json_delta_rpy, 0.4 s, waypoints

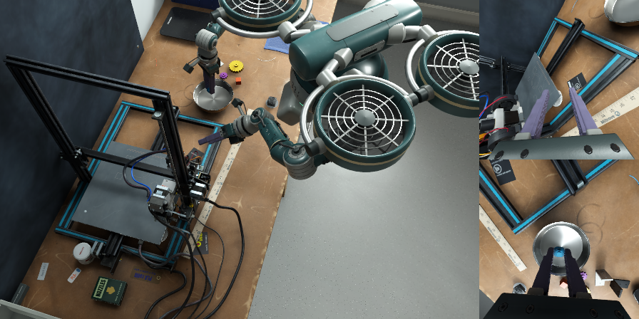R 285 -335 93, 5 3 -100, 9 -100 -3, 21. L 403 -115 127, 66 -43 -62, -73 -16 -67, 40. Camera 694 712 1472, -22 -46 -86, -88 47 -2

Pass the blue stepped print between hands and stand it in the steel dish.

{"right": {"position": {"x": -14.4, "y": -10.8, "z": -29.8}, "rotation": {"roll": -1.9, "pitch": 2.6, "yaw": -0.6}, "grip": 0.22}, "left": {"position": {"x": -0.1, "y": 0.2, "z": -0.1}}}
